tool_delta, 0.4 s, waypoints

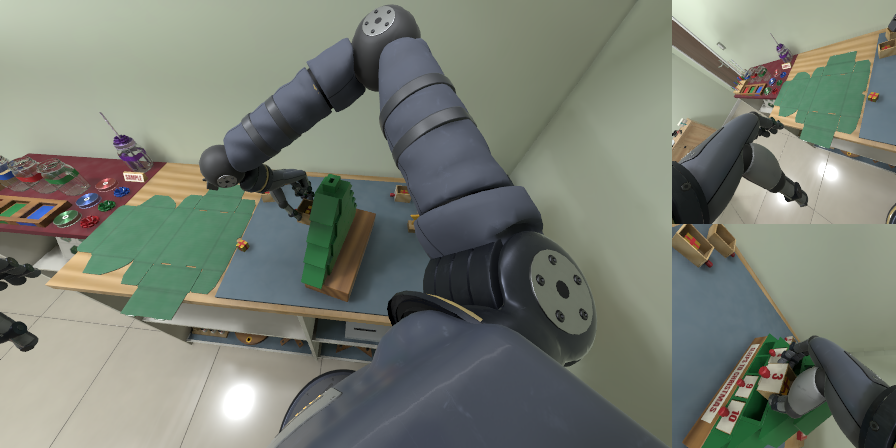R -85 413 404, 47 87 -15, 33 -1 94, 44, tips 14 16 124, 24 75 125, 6 75 125, -10 43 56, -22 42 51. L -407 291 108, 0 100 0, 67 0 -74, 96, tips 15 12 123, 21 -106 124, 4 -106 125, -13 -107 122, -28 -104 102. Base. Head -42 50. Camera 623, 0 77 64, 100 0 0

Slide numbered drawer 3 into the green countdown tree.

R491500504500500500485t501525495i499489498m500488497r500500500l501499500 L500500500 B500500500
